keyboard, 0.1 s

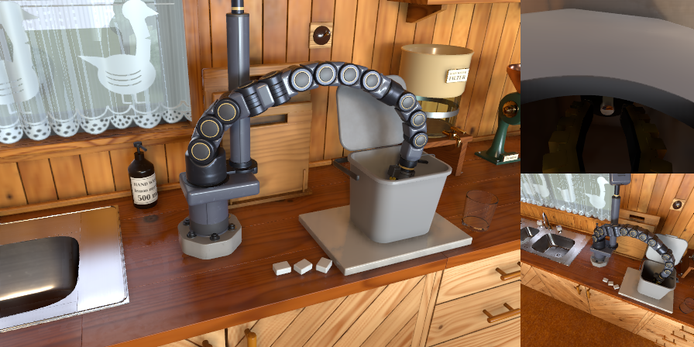R 366 546 981, -14 99 -5, 34 0 -94, 28. Camera 1544, 0 43 90, 100 0 0

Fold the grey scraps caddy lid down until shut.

> r16 x2
